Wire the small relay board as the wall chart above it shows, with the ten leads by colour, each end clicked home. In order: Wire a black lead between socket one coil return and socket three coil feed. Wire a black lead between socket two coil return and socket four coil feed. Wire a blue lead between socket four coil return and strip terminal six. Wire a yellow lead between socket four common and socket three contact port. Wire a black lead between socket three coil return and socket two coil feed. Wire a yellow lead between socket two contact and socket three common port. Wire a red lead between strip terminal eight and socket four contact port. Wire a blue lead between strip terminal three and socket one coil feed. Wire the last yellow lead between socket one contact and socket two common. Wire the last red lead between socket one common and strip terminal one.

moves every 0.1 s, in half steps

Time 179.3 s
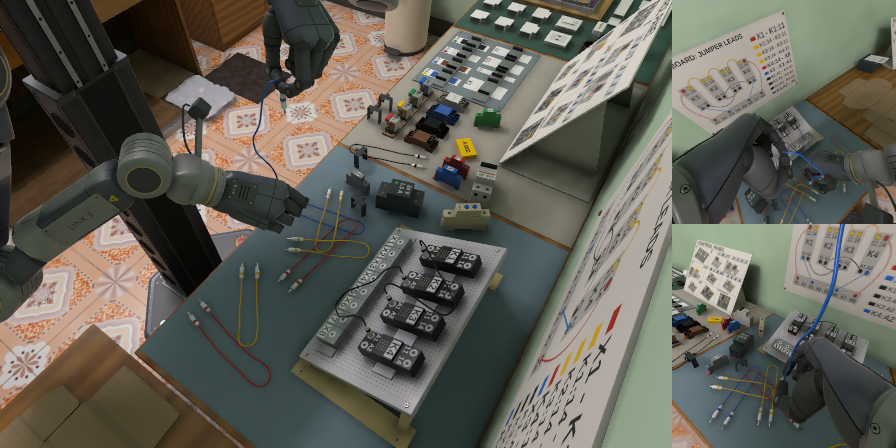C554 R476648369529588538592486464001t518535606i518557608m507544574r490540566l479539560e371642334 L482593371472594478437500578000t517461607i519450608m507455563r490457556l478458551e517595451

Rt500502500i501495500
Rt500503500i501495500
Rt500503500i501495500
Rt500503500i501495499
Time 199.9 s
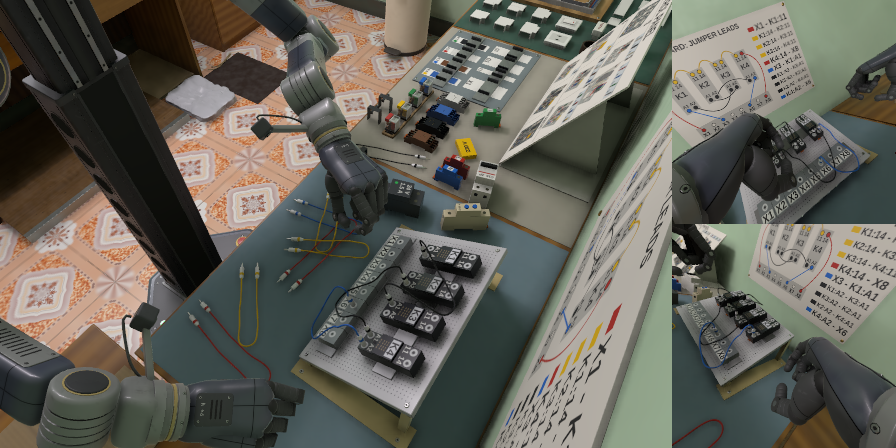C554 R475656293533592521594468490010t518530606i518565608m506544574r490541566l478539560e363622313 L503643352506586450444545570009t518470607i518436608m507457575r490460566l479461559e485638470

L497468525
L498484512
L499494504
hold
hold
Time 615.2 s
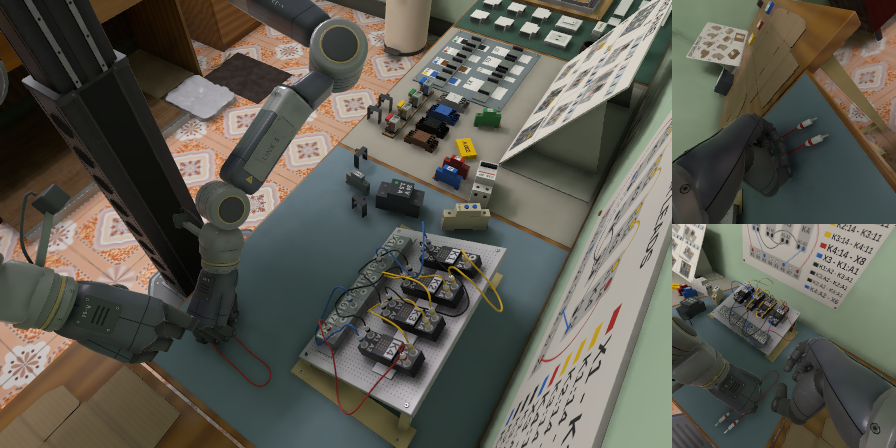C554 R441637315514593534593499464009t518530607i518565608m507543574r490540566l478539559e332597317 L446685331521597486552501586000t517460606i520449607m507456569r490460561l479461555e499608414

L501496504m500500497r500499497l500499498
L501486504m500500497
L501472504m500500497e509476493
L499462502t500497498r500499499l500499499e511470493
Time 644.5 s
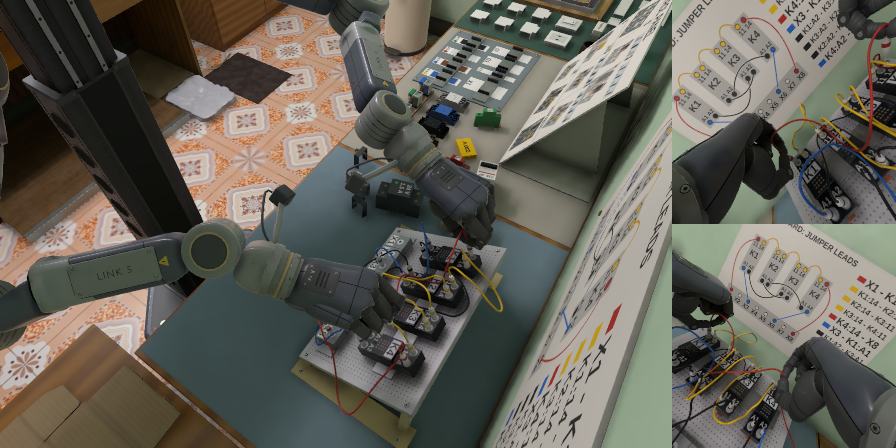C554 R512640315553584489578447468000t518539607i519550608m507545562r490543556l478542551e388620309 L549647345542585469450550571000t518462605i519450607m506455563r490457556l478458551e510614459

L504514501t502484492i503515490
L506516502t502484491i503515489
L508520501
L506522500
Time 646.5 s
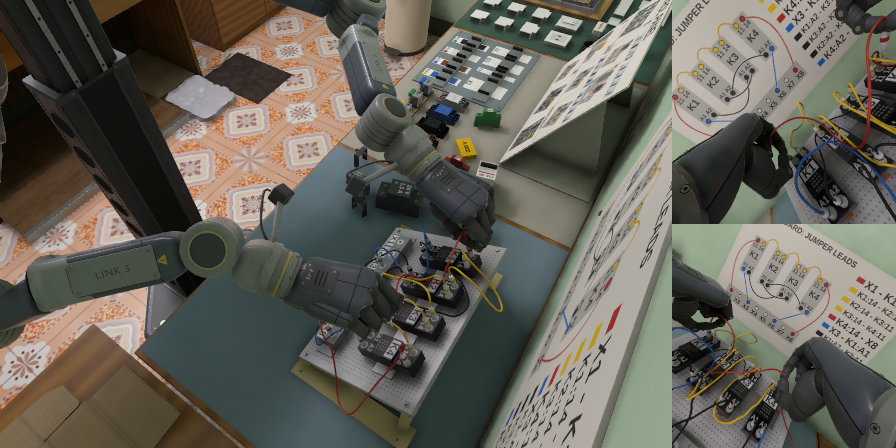C554 R512640315553584489578446468000t518539607i519550608m507545562r490543556l478542551e388620308 L549649345543585469451551571000t518460604i520450606m506455563r490457556l478458551e509615459

L511532500
L513536498
L516540497
L514536497
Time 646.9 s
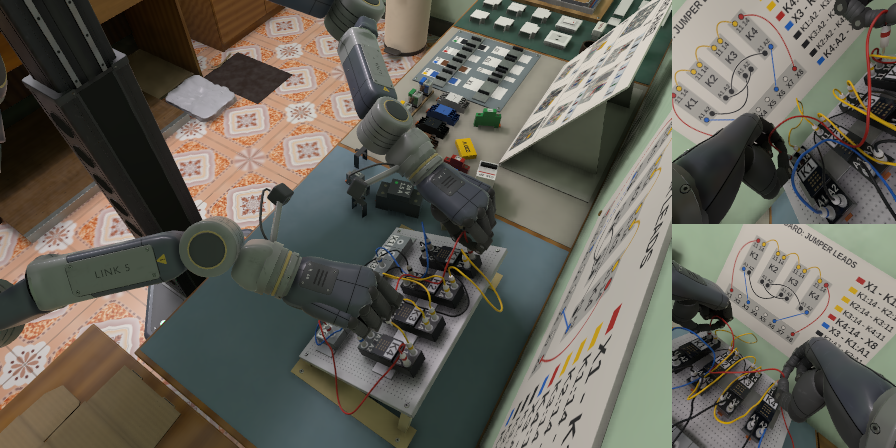C554 R511639315553584489578446468000t518539607i519550608m507545562r490543556l478542551e388620309 L550650345543585468451551571000t518460603i520449606m506455563r490457556l478458551e509616458

L513542498
L515542499
R505504498500500500500 L518540498
L514540497
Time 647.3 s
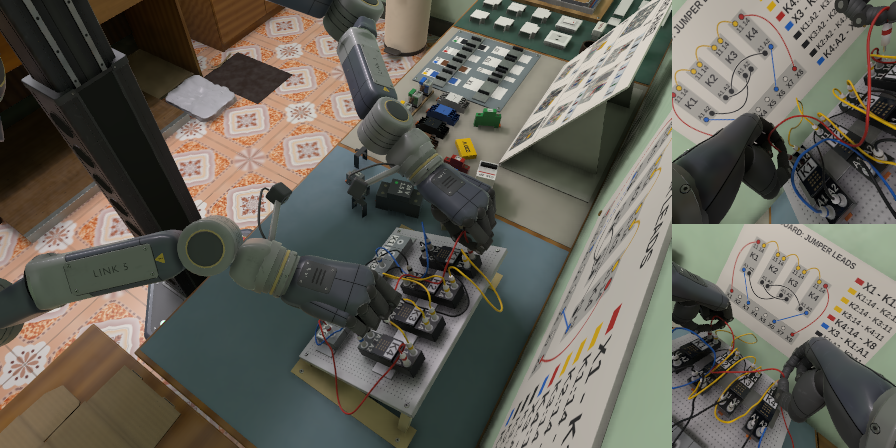C554 R511639315554584489578446468000t518539607i519550608m507545562r490543556l478542551e388620309 L550650345542585468451551571000t518460602i520449605m506455563r490457556l478458551e508616458

L512540496
L511542498
L511540500
L508534501
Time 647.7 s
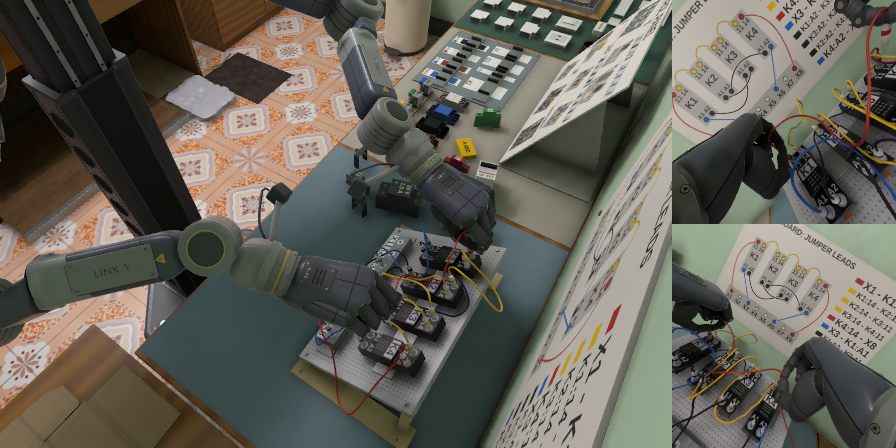C554 R511639315554584489578446468000t518539607i519550608m507545562r490543556l478542551e388620309 L550650345543585468451551570000t518459602i520448605m506455563r490457556l478458551e508617458

L506526500
L504516499e503494497
L503510499e504492495
L503508499e499500496
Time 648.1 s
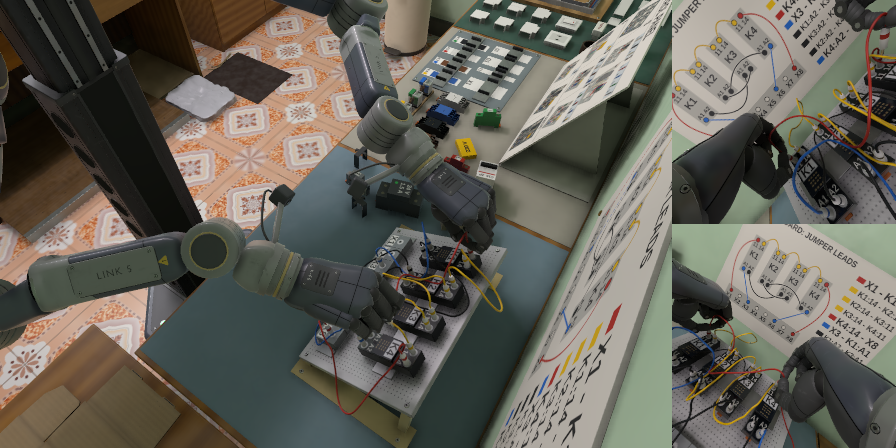C554 R512640315553584489578446468000t518539607i519550608m507545562r490543556l478542551e388620309 L550650345542585469450550571000t518460604i520450606m506455563r490457556l478458551e509615458

R500500500
hold
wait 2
L499502502
L497496503t502486493
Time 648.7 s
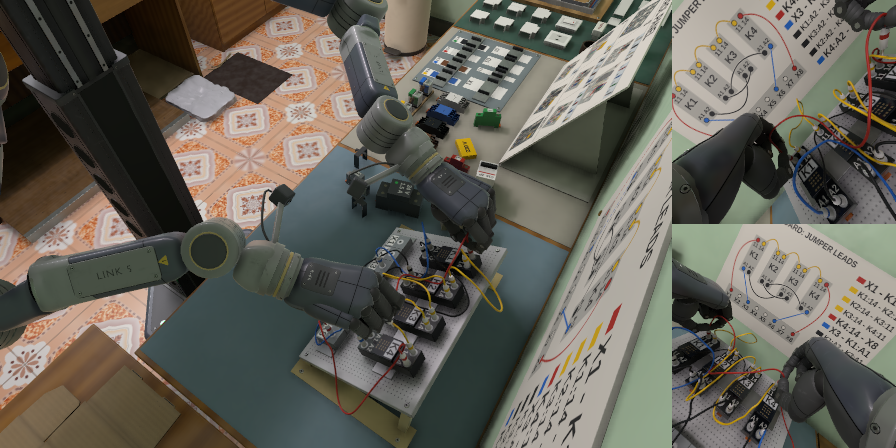C554 R512640315553584489578446468000t518539607i519550608m507545562r490543556l478542551e388620309 L550649345542585469450550571000t518460604i520450607m506455563r490457556l478458551e509615458

L497494503t501491496i502509494m500500502r500501502l500500501
L497496503500500500500t500502500i499496498m500501507r500501504l501502505
L497496503t500508501i498488500m500501509r500502508
Lt500510501i498486500m500501505l501502506
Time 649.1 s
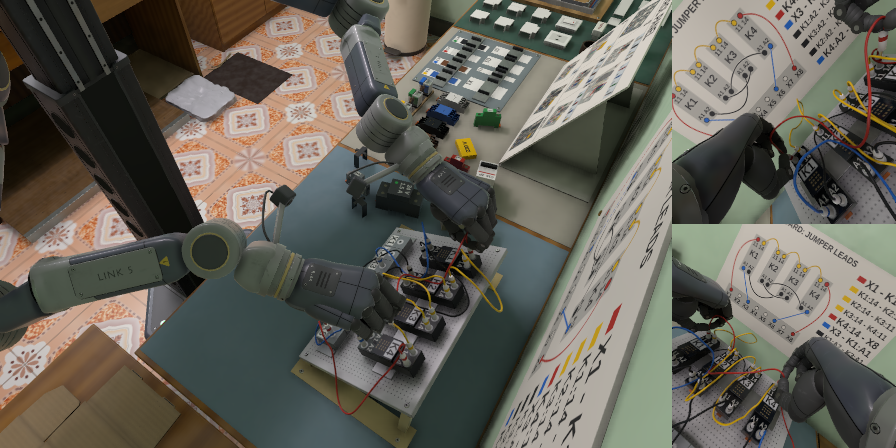C554 R512640314553584489578446468000t518539607i519550608m507545562r490543556l478542551e388620309 L549649345542586470450550571000t518463606i519446606m507456569r490459560l479460555e509615459

Lt500509501m500500502
Li499496501m500500502r500500502
Lt500501500r500500502l500500502
R497496501 L501496504i500499500m500500503
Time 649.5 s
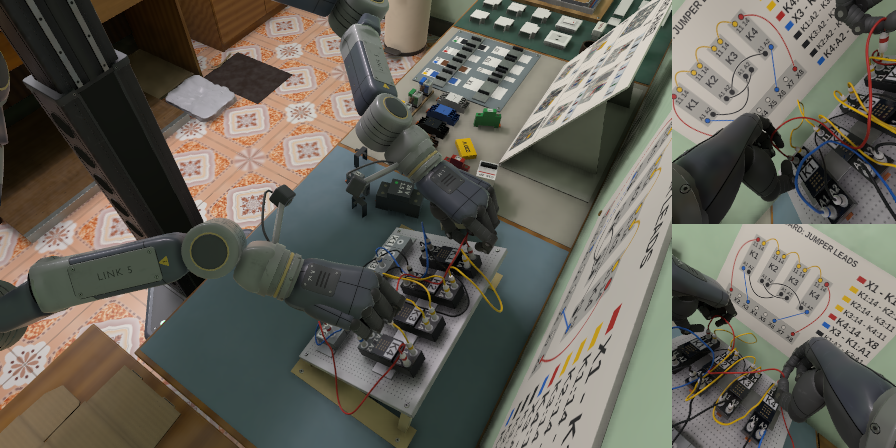C554 R512640314553584489578446468000t518539607i519550608m507545562r490543556l478542551e388620309 L549649345542585470450550571010t518471606i518436608m507457572r490460565l479461559e509614459

R489476507 L505484517i500499500
R479454516499500502500e499472480 L509470529
R479450541501500504500e509472482 L507468539500500506500
R484458569500500506500e525486494 L505472546501498515500i500501500
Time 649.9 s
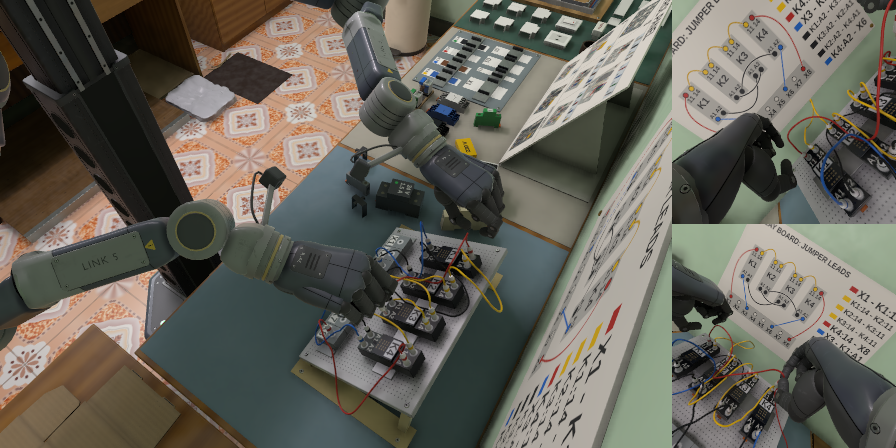C554 R509633318552585489579447468000t518539607i519550608m507545562r490543556l478542551e388616306 L551644351541586470449549571010t518470606i518435608m507457574r490460566l478461560e511611464

R493474591500500506500e544502507 L501478556499498525500
R500490600501500504500e556512516 L500484564499498533500
R507504605502500505500e563518525 L503494567500498536500
R509514603502500505500e569516532 L504504565500498536500
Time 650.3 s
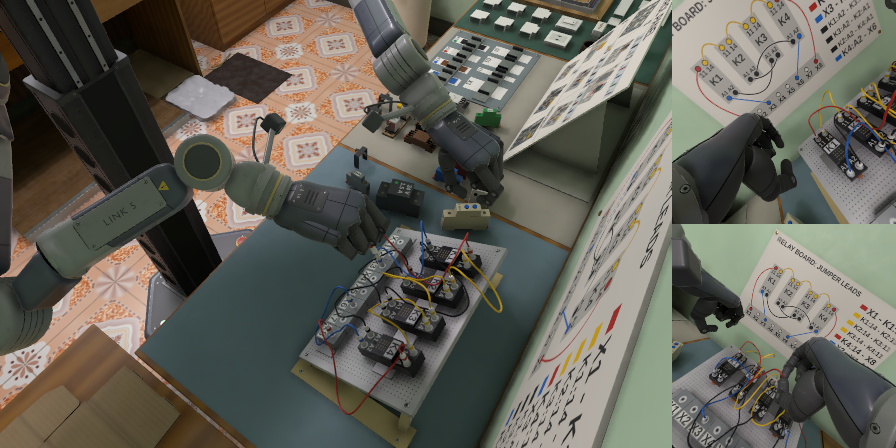C554 R509630339549587490581451468000t518539607i519550608m507545562r490543556l478542551e399618309 L551641364521593470438537570009t518470606i518436608m507457574r490460566l478461560e513600476

R512520602501500504500e570514536 L507518562499498538500
R513526598501500504500e570514540 L512528562501498539500
R517542587500500506500e561516543 L514532560501498539500
R524558570500500506500e549518546 L515536559499496538500
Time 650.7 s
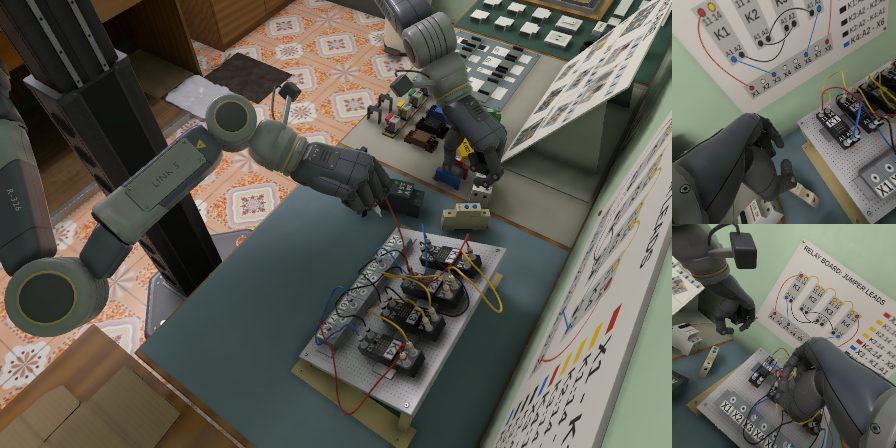C554 R512636360545589490583454467000t518539607i519550608m507545562r490543556l478542551e413621318 L553647377495595470429518568009t518470606i518436608m507457574r490460566l478461560e512591485

R530574545502500505500e531518539 L516536557499496538500
R532582522502500505500e515518529 L514536556500498536500
R526574505e508516520 L511534551499498533500
R520558499e503512514 L509530546498498529500
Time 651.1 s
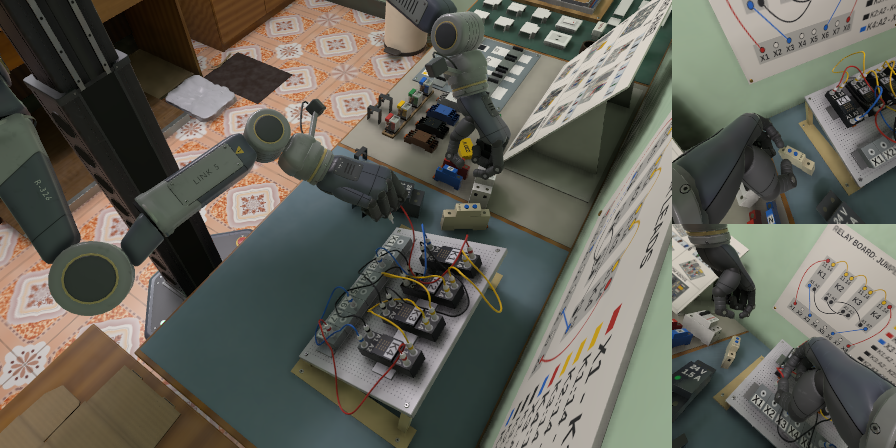C554 R519653367541591491584458467000t518539607i519550608m507545562r490543556l478542551e418625325 L556655390471590469425499566009t518470606i518436608m507457574r490460566l478461560e509596488

R515544495 L505522534500500523500
R510534491500500500500 L503514522501500515500
R505520493 L498506510
hold
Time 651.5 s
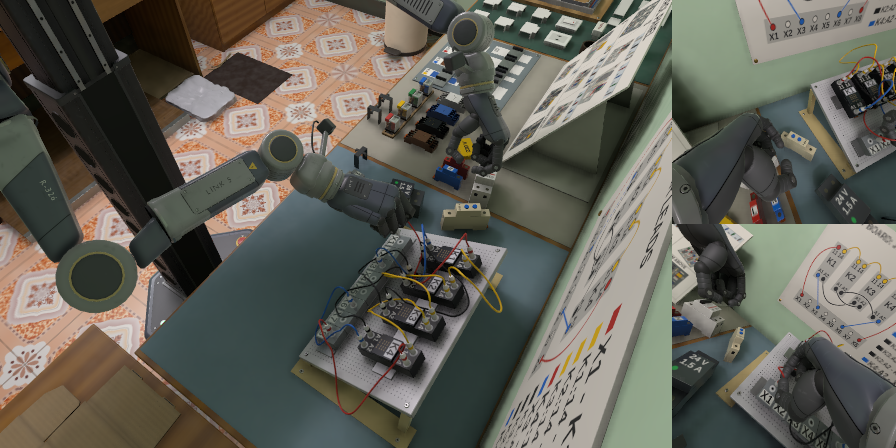C554 R522661365541591491585458467000t518539607i519550608m507545562r490543556l478542551e418627327 L557658395460586468426490566009t518470606i518436608m507457574r490460566l478461560e508600488

hold
L498498499500500500500
hold
hold
hold
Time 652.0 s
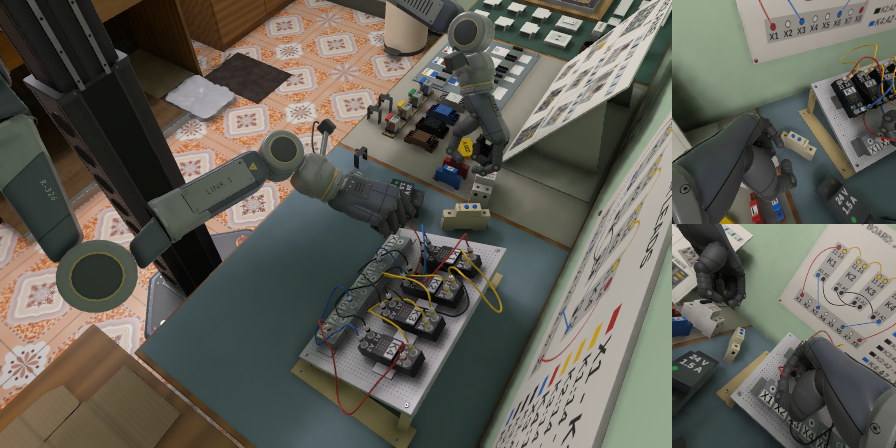C554 R522661365541591491585458467000t518539607i519550608m507545562r490543556l478542551e418627327 L557658395460586468426490566009t518470606i518436608m507457574r490460566l478461560e508600488

hold
R496498499
L496498499
R496498499
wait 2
R496502499
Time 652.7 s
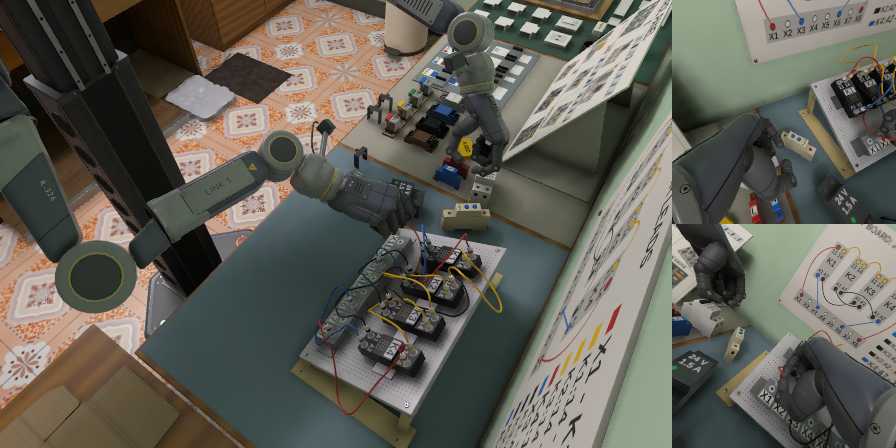C554 R522661365541591491585458467000t518539607i519550608m507545562r490543556l478542551e418627327 L556658395460586468426490566009t518470606i518436608m507457574r490460566l478461560e508600488

R496506499
R496508499
R496508499
hold
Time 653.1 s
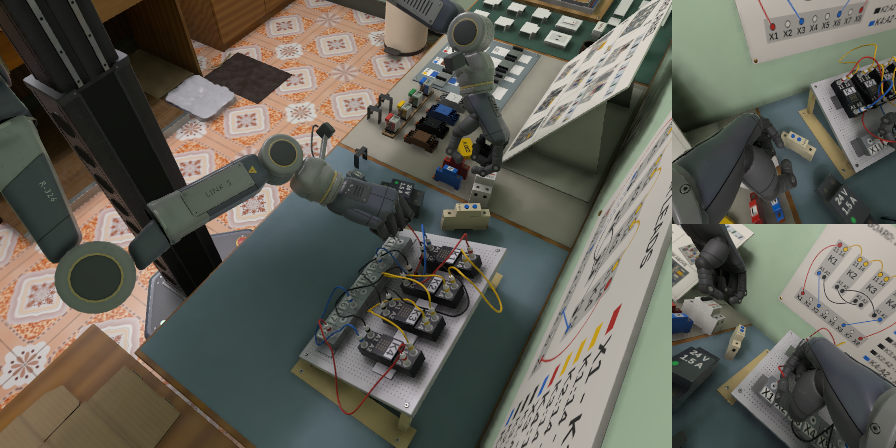C554 R521663365541591491585458467000t518539607i519550608m507545562r490543556l478542551e417628327 L556658395460586468426490566009t518470606i518436608m507457574r490460566l478461560e508600488

hold
R498500499
hold
hold
R498498499
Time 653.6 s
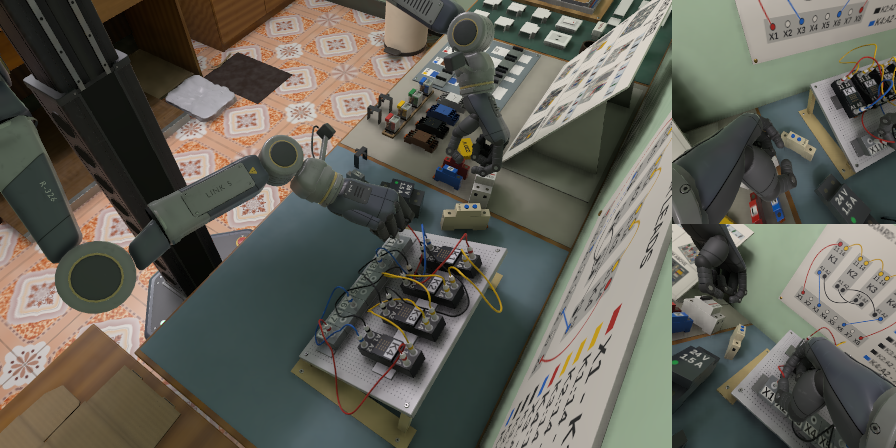C554 R522663365541591491585458467000t518539607i519550608m507545562r490543556l478542551e417628327 L556658395460586468426490566009t518470606i518436608m507457574r490460566l478461560e508600488

R501500498
R501502498
R499504497
R499508497
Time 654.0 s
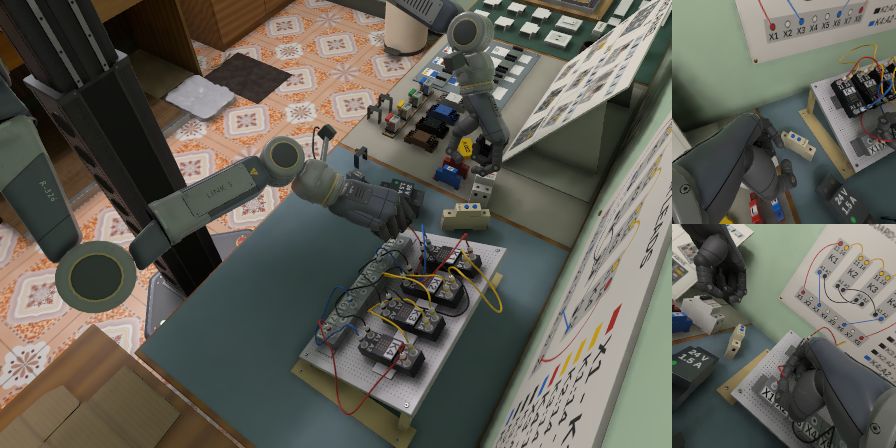C554 R522663365541591491584458467000t518539606i519550607m507545562r490543556l478542551e417628327 L556658395460586468426490566009t518470606i518436608m507457574r490460566l478461560e508600488

R499510496
hold
hold
hold
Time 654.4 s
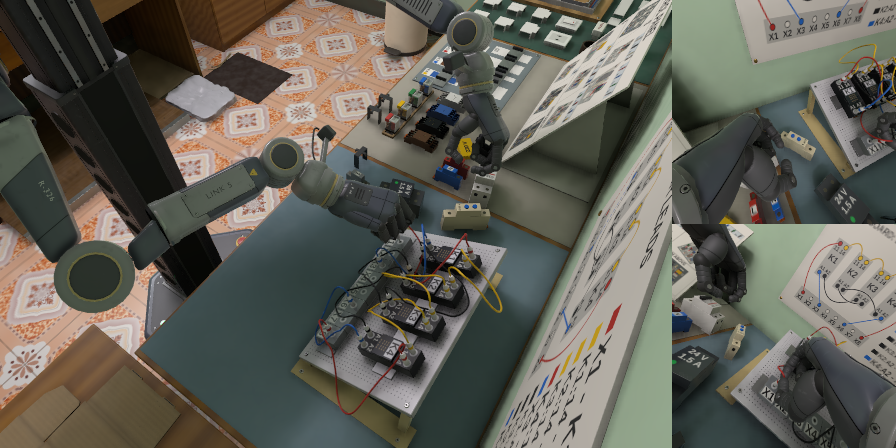C554 R522663365542590491584458467000t518539606i519550607m507545562r490543556l478542551e417628327 L556658395460586468426490566009t518470606i518436608m507457574r490460566l478461560e508600488

R499504497 L498498499
R498502499
R498498499
R496496501
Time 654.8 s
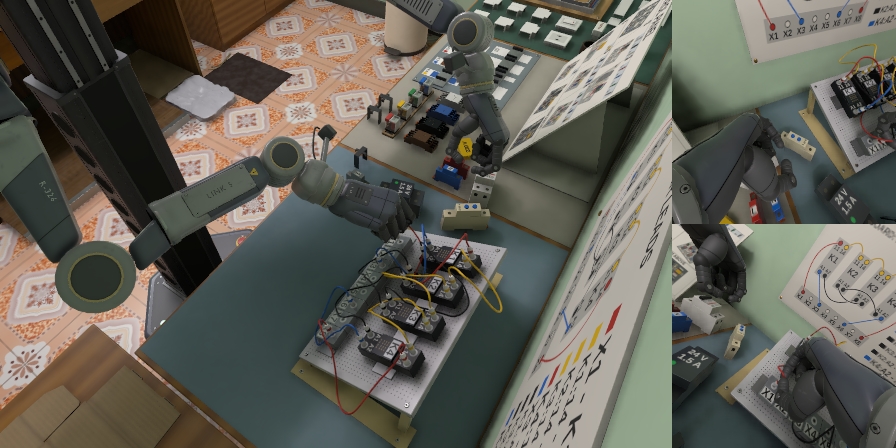C554 R522663365541591491585458467000t518539606i519550607m507545562r490543556l478542551e417628327 L556658395460586468426490566009t518470606i518436608m507457574r490460566l478461560e508600488

hold
hold
hold
hold
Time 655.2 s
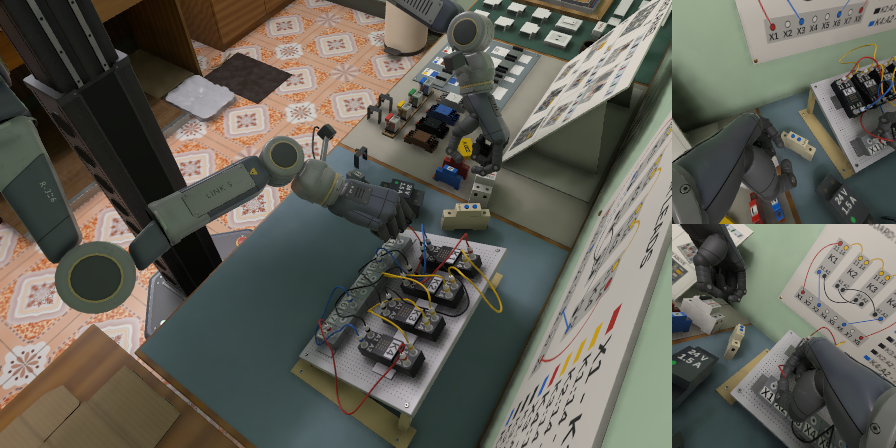C554 R522663365541591491585458467000t518539606i519550607m507545562r490543556l478542551e417628327 L556658395460586468426490566009t518470606i518436608m507457574r490460566l478461560e508600488

R498498499
hold
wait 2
R498500499
R498502499
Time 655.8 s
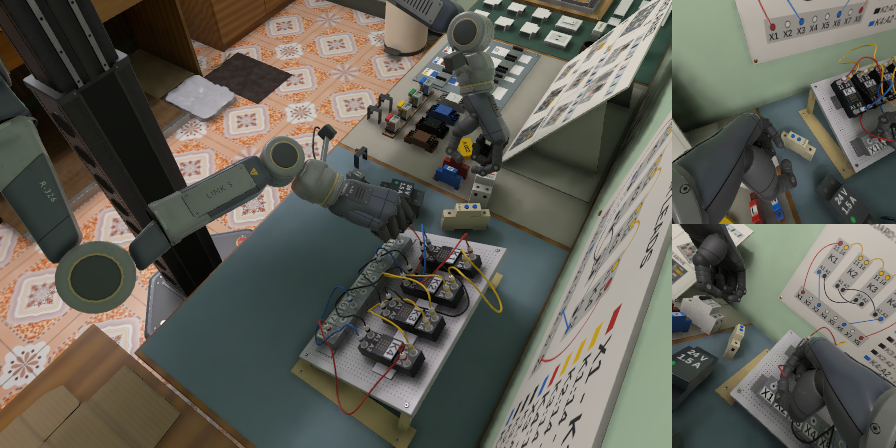C554 R522663364541591491585458467000t518539606i519550607m507545562r490543556l478542551e417628327 L556658395460586468426490566009t518470606i518436608m507457574r490460566l478461560e508600488

R498502499
R499504497
hold
R499508496
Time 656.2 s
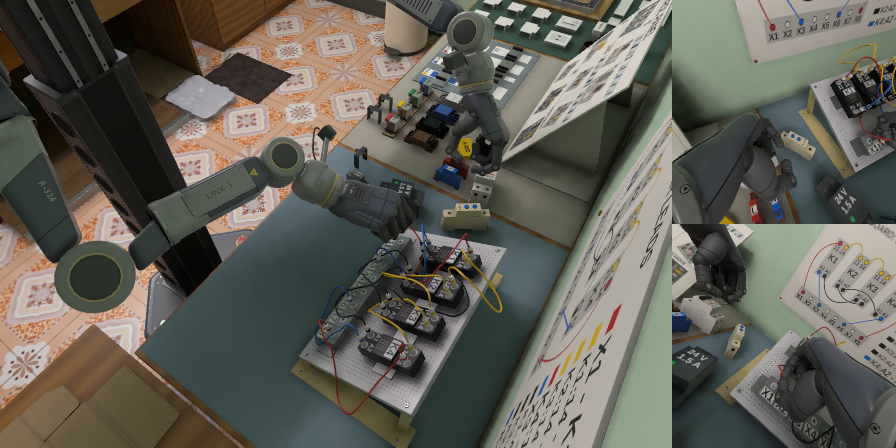C554 R522663364542591491584458467000t518539606i519550607m507545562r490543556l478542551e417628327 L556658395460586468426490566009t518470606i518436608m507457574r490460566l478461560e508600488

R499510496e503496497
hold
hold
hold
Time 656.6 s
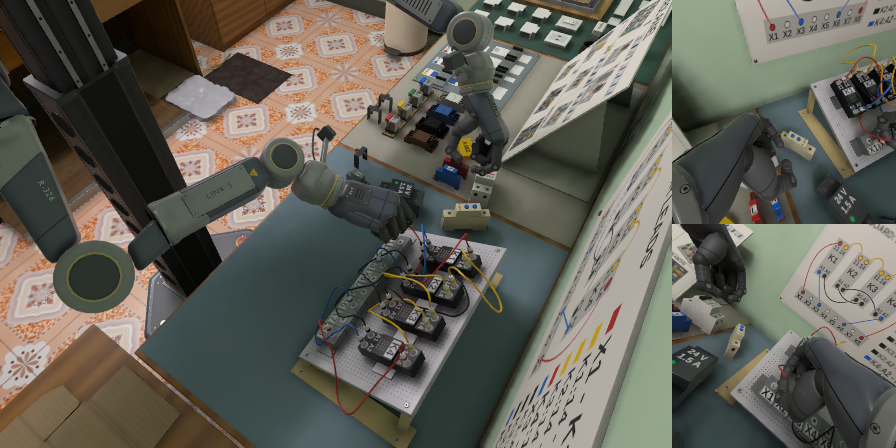C554 R522663364542590491584458467000t518539606i519550607m507545562r490543556l478542551e417627327 L556658395460586468426490566009t518470606i518436608m507457574r490460566l478461560e508600488

R499504497
R496498499
R496492501
R495488502
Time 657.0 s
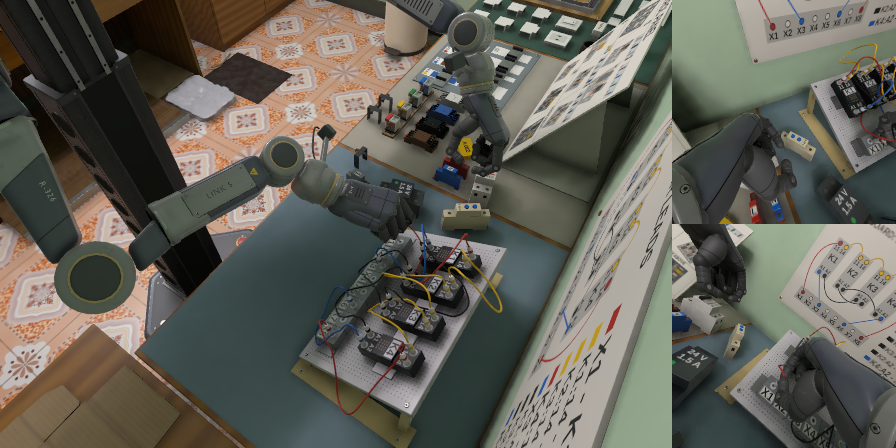C554 R522662364541591491585458467000t518539606i519550607m507545562r490543556l478542551e417627327 L557659395460586468426490566009t518470606i518436608m507457574r490460566l478461560e508600488

hold
R494494500
hold
hold
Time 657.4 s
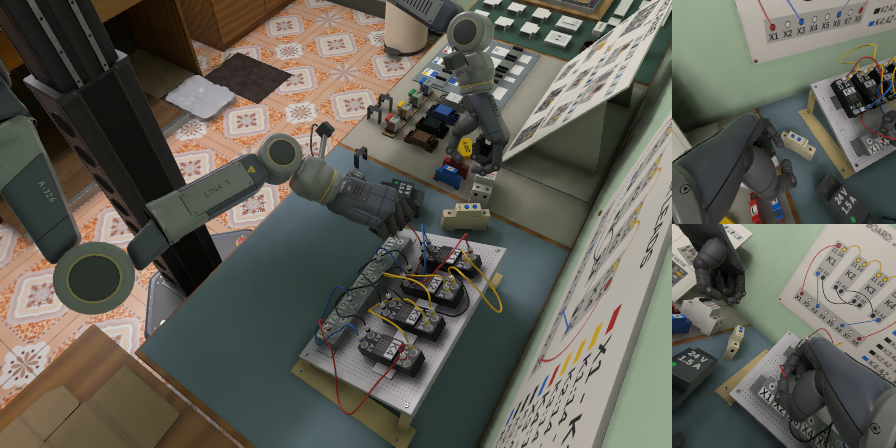C554 R521662365541591491585458467000t518539606i519550607m507545562r490543556l478542551e417627326 L556658395460586468426490566009t518470606i518436608m507457574r490460566l478461560e508600488

hold
hold
R497498501
hold
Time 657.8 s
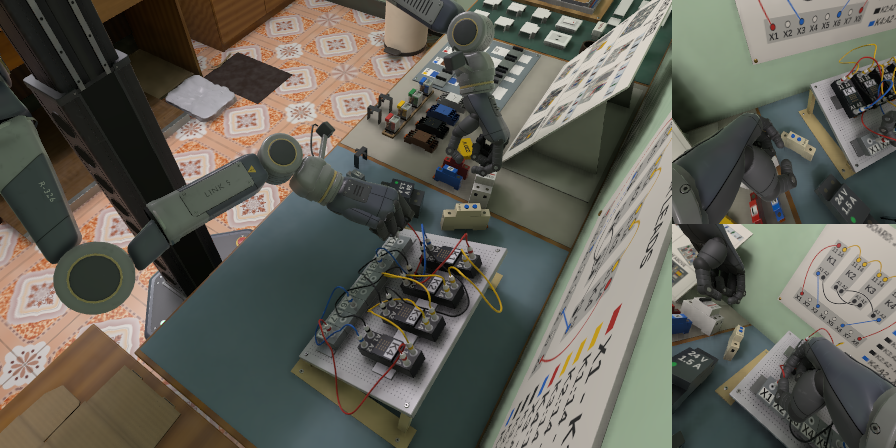C554 R521662365541591491585458467000t518539606i519550607m507545562r490543556l478542551e417627326 L556658395460586468426490566009t518470606i518436608m507457574r490460566l478461560e508600488

hold
hold
hold
hold
hold
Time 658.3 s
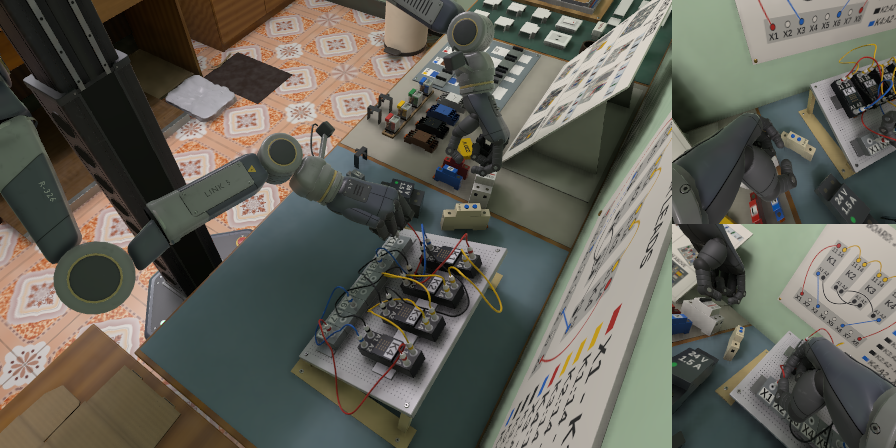C554 R521662365541591491585458467000t518539606i519550607m507545562r490543556l478542551e417627326 L556658395460586468426490566009t518470606i518436608m507457574r490460566l478461560e508600488

hold
hold
hold
hold
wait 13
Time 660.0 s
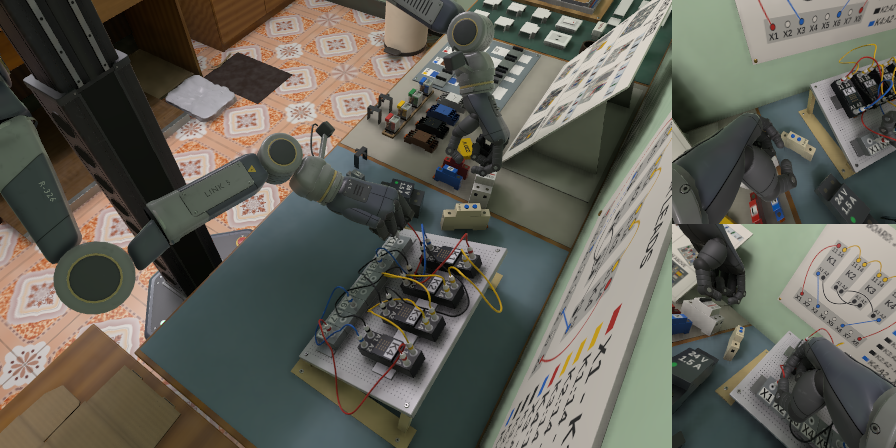C554 R521662365541591491585458467000t518539607i519550607m507545562r490543556l478542551e417627326 L556658395460586468426490566009t518470606i518436608m507457574r490460566l478461560e508600488

hold
hold
hold
hold
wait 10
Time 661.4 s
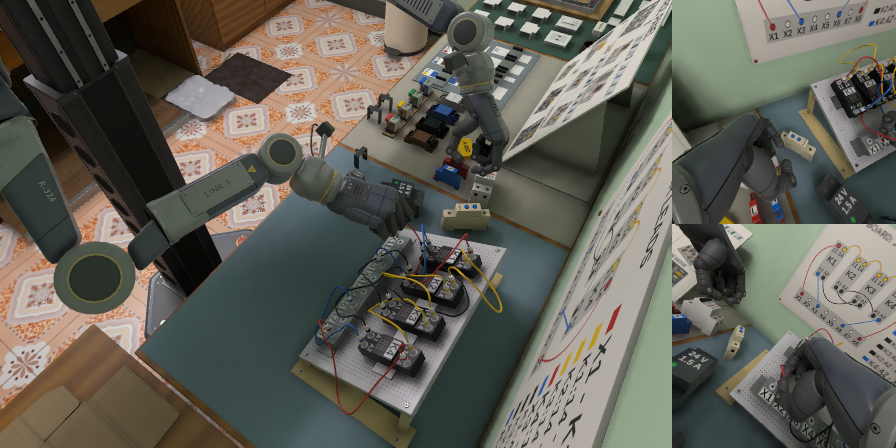C554 R521662365541591491585458467000t518539607i519550607m507545562r490543556l478542551e417627326 L556658395460586468426490566009t518470606i518436608m507457574r490460566l478461560e508600488

hold
R499502497
R499506497
hold
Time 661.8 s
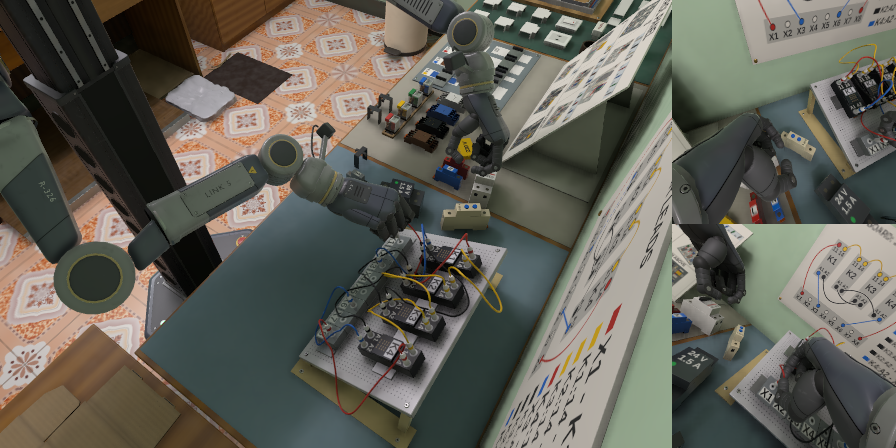C554 R522662365541591491585458467000t518539607i519550607m507545562r490543556l478542551e417628327 L556658395460586468426490566009t518470606i518436608m507457574r490460566l478461560e508600488

hold
hold
R498500499
R499502497
R499502497
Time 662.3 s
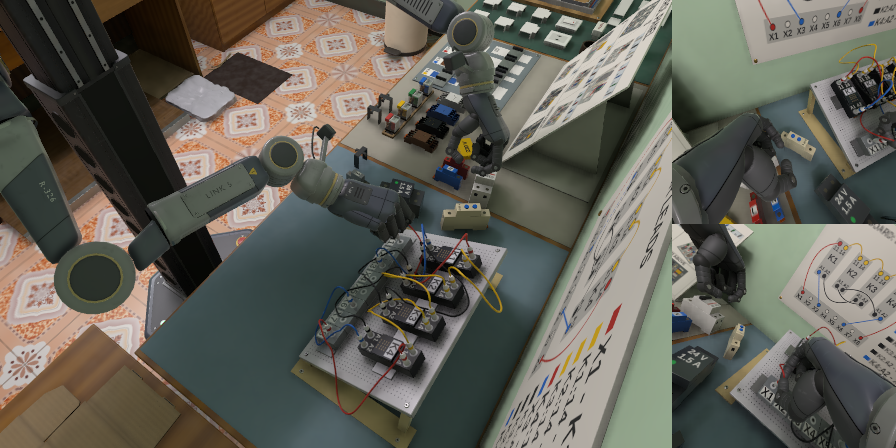C554 R522663364541591491585458467000t518539607i519550607m507545562r490543556l478542551e417628327 L556658395460586468426490566009t518470606i518436608m507457574r490460566l478461560e508600488

R499502497
R499504497
hold
hold
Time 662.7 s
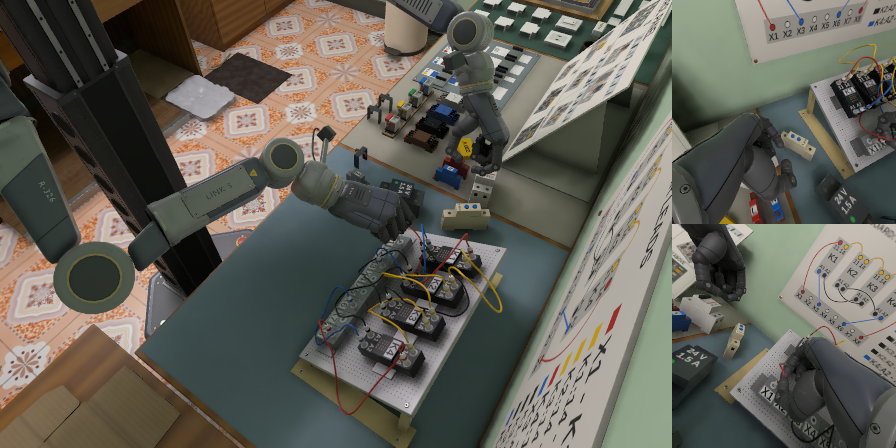C554 R522663364541591491585458467000t518539606i519550607m507545562r490543556l478542551e417628327 L556658395460586468426490566009t518470606i518436608m507457574r490460566l478461560e508600488

R500504500
Rt501512493i502489493
R500504500t502517490i503486490m500500501
R500506500t502517489i503485489
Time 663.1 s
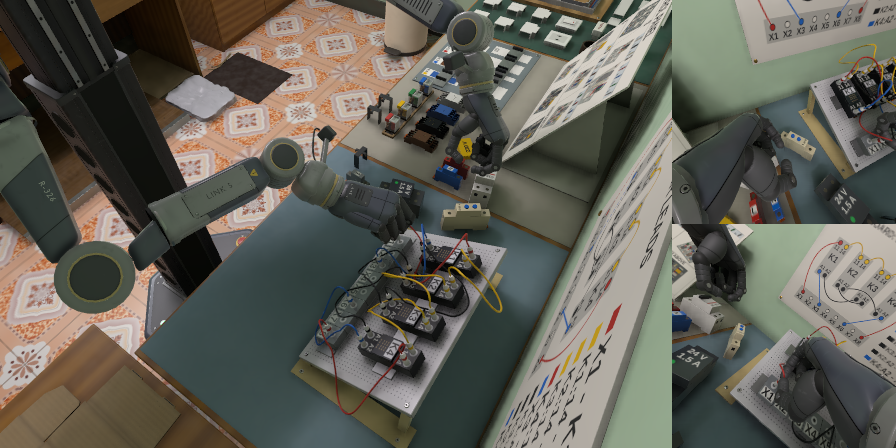C554 R522663364541591491584458467000t518539606i520550607m507545562r490543556l478542551e417628327 L556658395460586468426490566009t518470606i518436608m507457574r490460566l478461560e508600488

R503510499
R504514495t502517489
R503518492m500500499
R503522492
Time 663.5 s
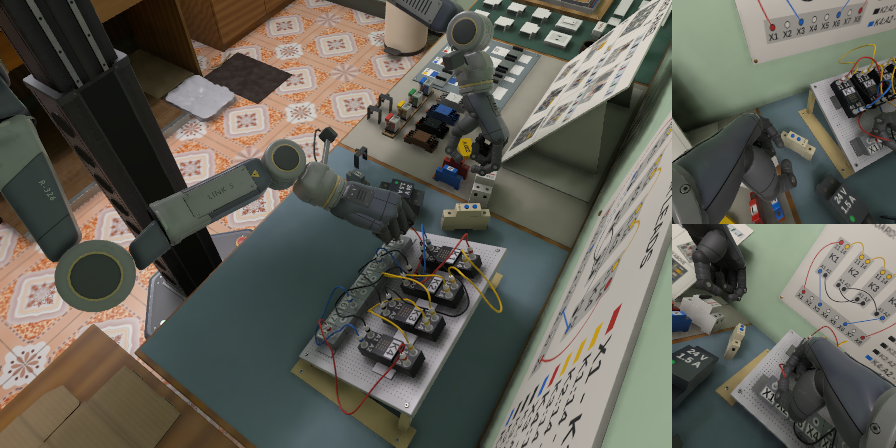C554 R523664364542590491584458467000t518539606i520550606m507545563r490543556l478542551e417628327 L556658395460586468426490566009t518470606i518436608m507457574r490460566l478461560e508600488

R503524491
R503526491i503486491
R504526489t501516492
hold
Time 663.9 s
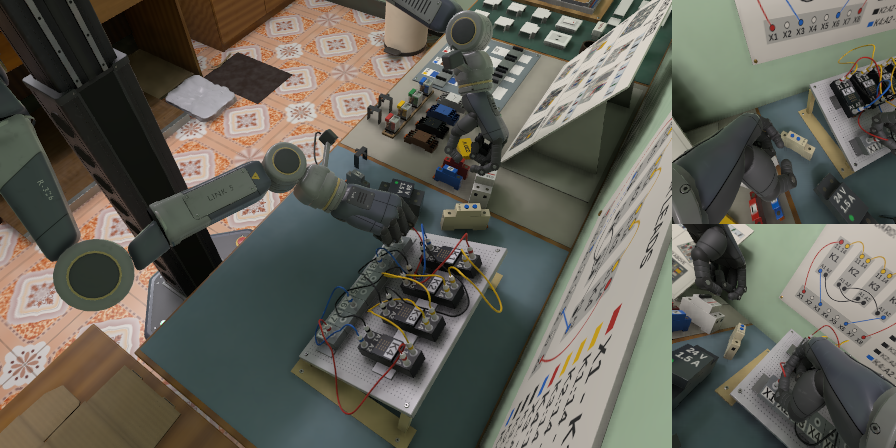C554 R523665364543590491584457467000t519540604i520550605m507545562r490543556l478542551e417628327 L556658395460586468426490566009t518470606i518436608m507457574r490460566l478461560e508600488

hold
R504526495
R502526494
R498526493
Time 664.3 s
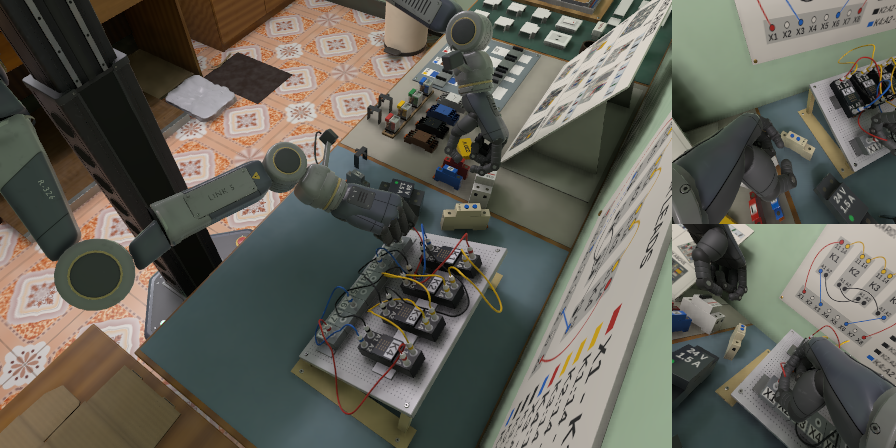C554 R523665364543590491584457467000t519540604i520550605m507545562r490543556l478542551e417628328 L556658395460586468426490566009t518470606i518436608m507457574r490460566l478461560e508600488

R498522493
R500516494
Re504496499
R502516494
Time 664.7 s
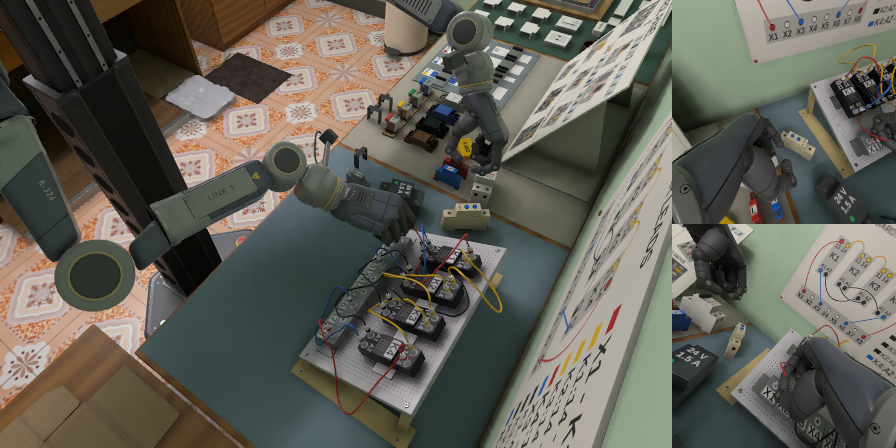C554 R523665364542590491584458467000t518540604i520550605m507545562r490543556l478542551e417628327 L556658395460586468426490566009t518470606i518436608m507457574r490460566l478461560e508600488

hold
hold
R500518494
R498522493
R499526491
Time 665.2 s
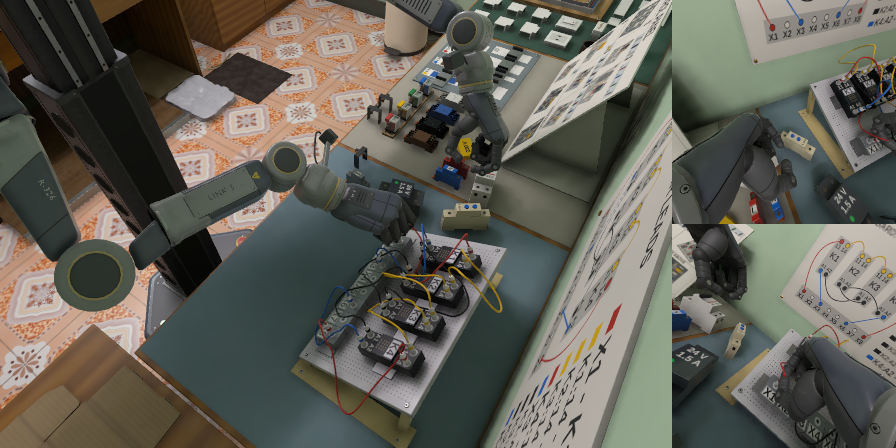C554 R523665364542590491584457467000t518540604i520550605m507545562r490543556l478542551e417628327 L556658395460586468426490566009t518470606i518436608m507457574r490460566l478461560e508600488

R500530489
R502534488
R505536487
R507540486
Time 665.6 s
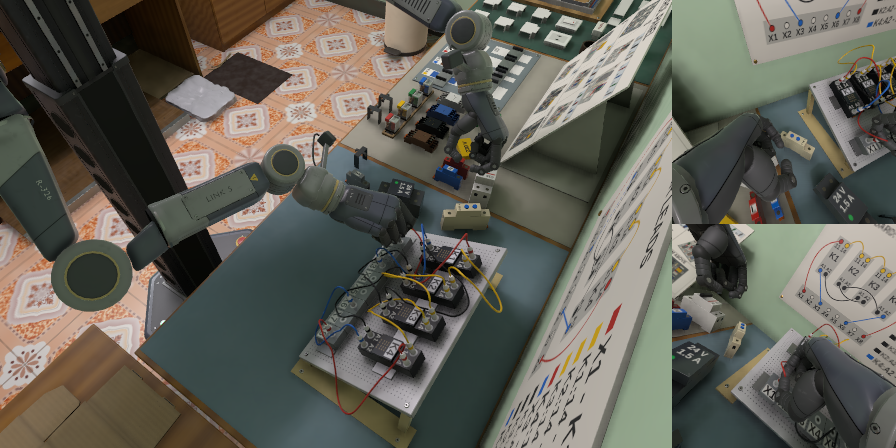C554 R522666364542590491584457467000t519540604i520550605m507545562r490543556l478542551e416628327 L556658395460586468426490566009t518470606i518436608m507457574r490460566l478461560e508600488

R509536488
R507540486
R508544484
R509544482i503485493
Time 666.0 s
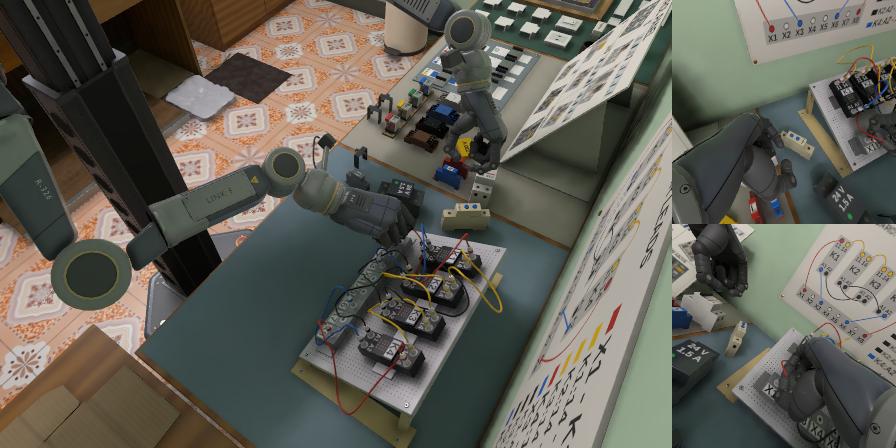C554 R523666364543590492584456468000t519540603i520550604m507545562r490543556l478542551e416629328 L555658395461586468426491566009t518470606i518436608m507457574r490460566l478461560e508600488

R509542480
R511542483
R510544484
R508544484
R505544485
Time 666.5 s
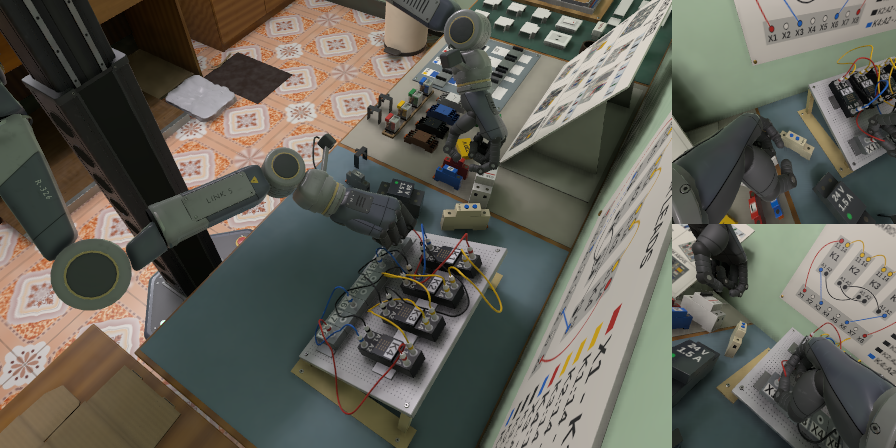C554 R523667364544590492584456468000t519540603i520550604m507545562r490543556l478542551e416629328 L555658395461586468426491566009t518470606i518436608m507457574r490460566l478461560e508600488

R503536486
R503528491
R503520492
R501514496e506494500
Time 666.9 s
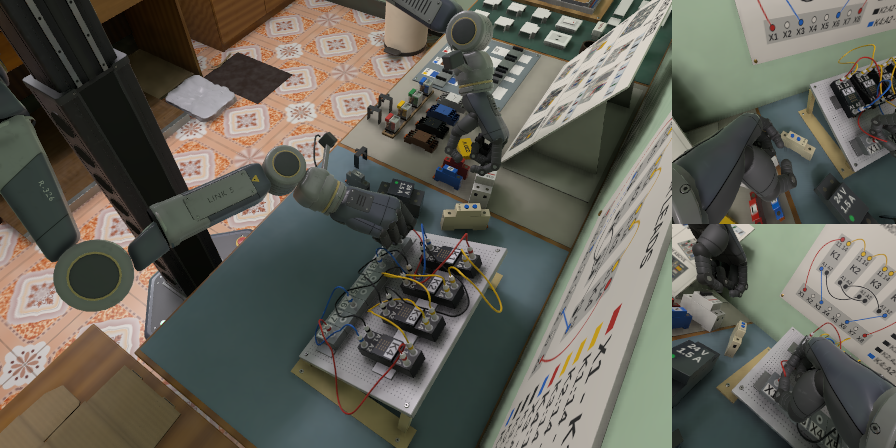C554 R523666364542590491584457467000t518540604i520550605m507545562r490543556l478542551e416629328 L556658395460586468426490566009t518470606i518436608m507457574r490460566l478461560e508600488

R501514496e507494498
R501514496e504498501
Re501502503
hold
Ri503486491
R501514496
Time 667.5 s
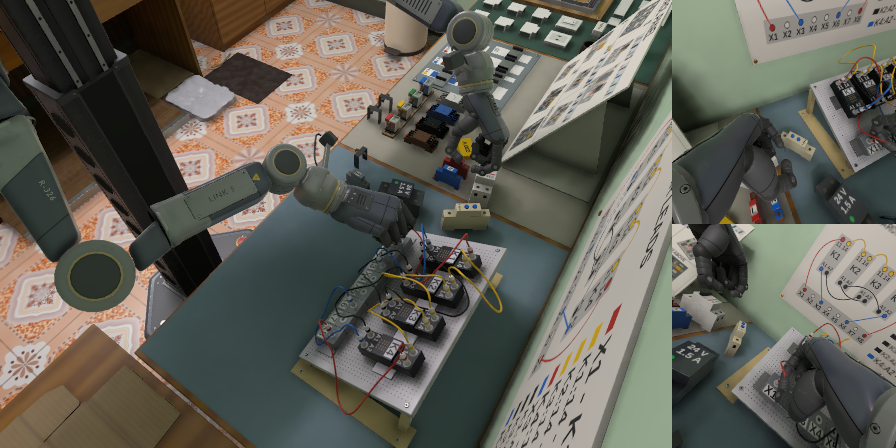C554 R523666364542590491584458467000t518540605i520550606m507545562r490543556l478542551e417628327 L556658395460586468426490566009t518470606i518436608m507457574r490460566l478461560e508600488

R499504497
R496494501
R496494501t501510494i502492494m500500502r500499502l500499501
Rt500499500i500504499m500499507r500498506l501498505
